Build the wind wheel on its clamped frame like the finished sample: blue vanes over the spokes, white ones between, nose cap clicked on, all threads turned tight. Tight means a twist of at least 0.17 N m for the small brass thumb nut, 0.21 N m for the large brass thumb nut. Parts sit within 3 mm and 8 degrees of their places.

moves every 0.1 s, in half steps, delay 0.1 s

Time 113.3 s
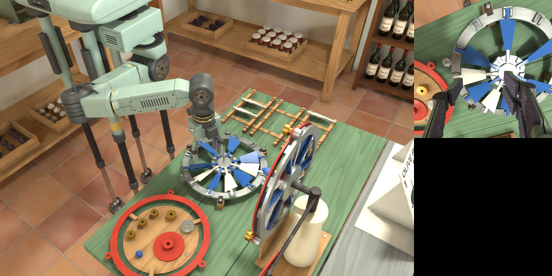C544 R492694442501600500586499551069e402649449

R553488612501550502500
R556496618503552501500e565444495
R553500617502552499500e569456493
R552502615502550499500e580480485
R552500615502550499500e597502478
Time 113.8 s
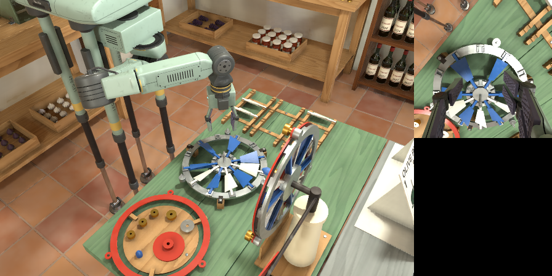C544 R506691470500600499600500510069e417635447

R556502618504552498500e609502483
R556504618502552499500e618504487
R554508614502550499500e625506497
R551528613502550499500e628508507
R550548607502548499500e626518512
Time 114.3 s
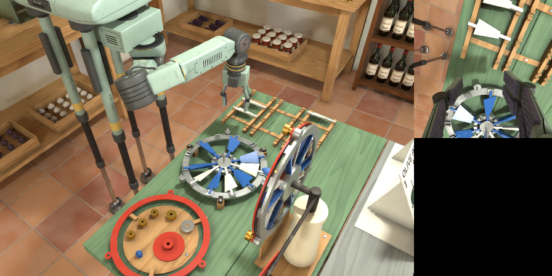C544 R520692500500600499594500465069e446635444

R543564593502542499500e614532514
R535566570501532497500e587530515
R520552542501520497500
R510530519
R503512505
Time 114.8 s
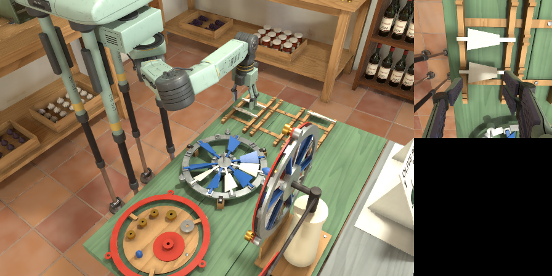C544 R528707519500600499580500440069e472640448

R500504500502502499503
hold
hold
hold
hold
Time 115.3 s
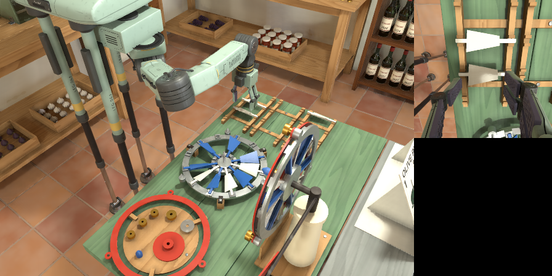C544 R528707519500600500579500439072e472640448

R500510500
R500522500500498500500
R500530500
R500530500
R503524501
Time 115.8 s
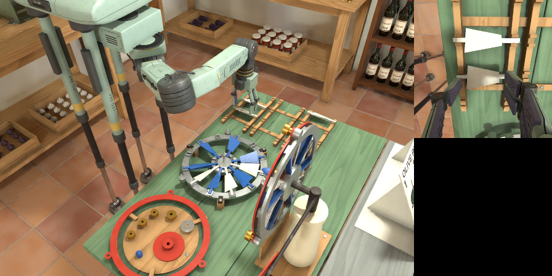C544 R528712519500600500580500440072e473642448

R500518500
R500510500
R500506500500500500482
hold
hold
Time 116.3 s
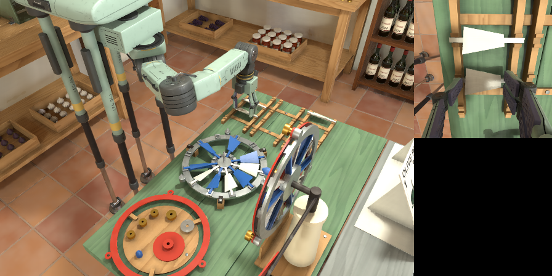C544 R528715519500600500580500440064e474644447

hold
hold
hold
R499500498500500500492
R500496500
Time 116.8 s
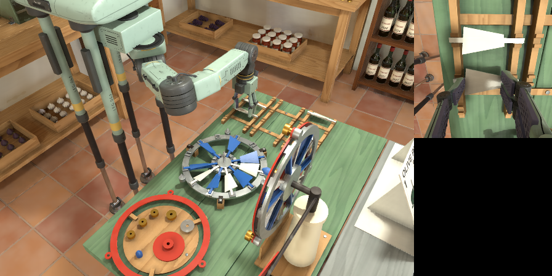C544 R528715519500600500580500440061e474644447

R500490500
R499482498
R497474495
R487454480500498500500
R475434461500496500500
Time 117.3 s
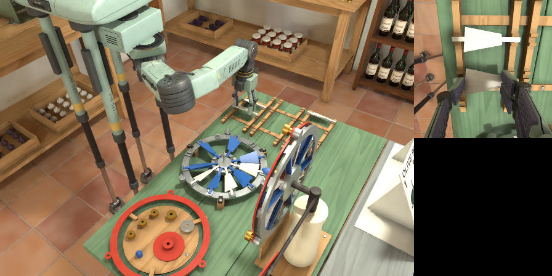C544 R527709517500600500580500440061e471641447

R455426433500492500500
R440434412500490500500
R429456397499488503500
R427480394499488503500
R426496390499486503500
